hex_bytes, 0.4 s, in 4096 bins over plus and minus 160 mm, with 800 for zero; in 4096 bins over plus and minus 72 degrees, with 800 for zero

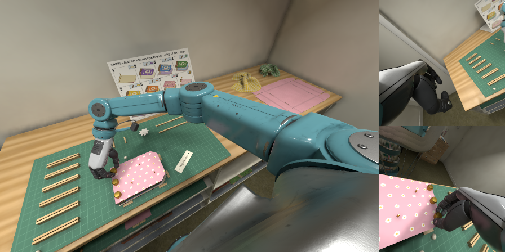R -274 462 215, 0 100 0, -33 0 -95, 15, tips 15 31 124, 24 61 125, 6 62 125. L -504 164 -102, 0 100 0, 60 0 -80, 13, tips 17 -27 107, 17 -67 108, 6 -44 74. Base. Head -37 47. Camera 519, 0 73 68, 100 0 0

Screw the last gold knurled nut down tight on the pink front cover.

7FC80281980080094CFFF8148AE7C37EF7BC7E08007A77DD800800800800800800DCD800800800800800800800800800800800800800800
